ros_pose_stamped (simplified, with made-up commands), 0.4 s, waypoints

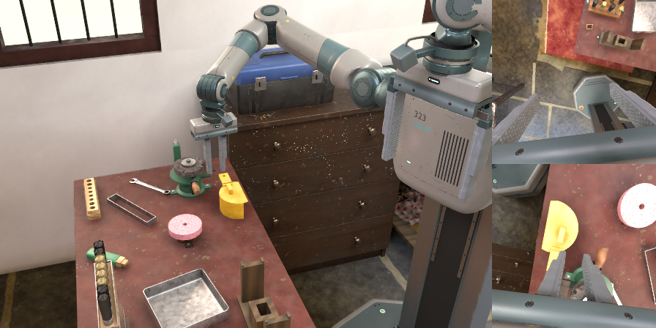R 389 -549 138, 0 0 -100, 96 -27 0, 31. L 500 202 546, 0 0 -100, 0 -100 0, 128. Base. Camera 1123 571 972, -51 -68 -52, -79 61 -1
right_pose: {position: {x: 0.3894, y: -0.5486, z: 0.1377}, orientation: {x: -0.796, y: -0.605, z: 0.000, w: 0.001}}
right_gripper: {position: 0.0307}
left_pose: {position: {x: 0.5004, y: 0.2025, z: 0.5458}, orientation: {x: -1.000, y: 0.000, z: 0.001, w: 0.000}}
left_gripper: {position: 0.1280}
base: {forward: 0.0000, left: 0.0000, turn_left: 0.000}

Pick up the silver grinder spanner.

right_pose: {position: {x: 0.4727, y: -0.7025, z: 0.1420}, orientation: {x: -0.653, y: -0.757, z: 0.000, w: -0.002}}
left_pose: {position: {x: 0.5010, y: 0.2013, z: 0.5457}, orientation: {x: -1.000, y: 0.000, z: 0.001, w: 0.000}}
